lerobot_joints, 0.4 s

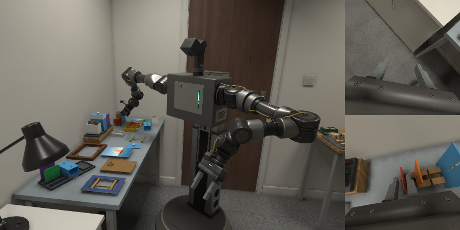R joints 151 81 83 87 62 -25 -37, 78 -833 815, 45 -51 -73, -76 -65 -1, 20. L joints 70 74 -80 128 -54 -29 -64, 490 376 885, 55 -15 -82, -27 -96 0, 67. Torso joints 700. Base. Camera 1102 795 1397, -70 -66 -28, -69 72 3
{"right_j1.pos": 151.3, "right_j2.pos": 80.7, "right_j3.pos": 82.6, "right_j4.pos": 87.4, "right_j5.pos": 62.2, "right_j6.pos": -24.8, "right_j7.pos": -37.4, "right_grip.pos": 18, "left_j1.pos": 70.0, "left_j2.pos": 73.9, "left_j3.pos": -80.4, "left_j4.pos": 127.6, "left_j5.pos": -54.2, "left_j6.pos": -29.2, "left_j7.pos": -63.5, "left_grip.pos": 61, "t1.pos": 699.6, "forward.pos": 0.0, "left.pos": 0.0, "turn_left.pos": 0.0}

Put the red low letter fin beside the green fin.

{"right_j1.pos": 152.1, "right_j2.pos": 82.6, "right_j3.pos": 84.5, "right_j4.pos": 84.9, "right_j5.pos": 59.1, "right_j6.pos": -24.5, "right_j7.pos": -36.9, "right_grip.pos": 18, "left_j1.pos": 70.0, "left_j2.pos": 74.0, "left_j3.pos": -80.4, "left_j4.pos": 127.6, "left_j5.pos": -54.0, "left_j6.pos": -29.1, "left_j7.pos": -63.6, "left_grip.pos": 61, "t1.pos": 699.6, "forward.pos": 0.0, "left.pos": 0.0, "turn_left.pos": 0.0}
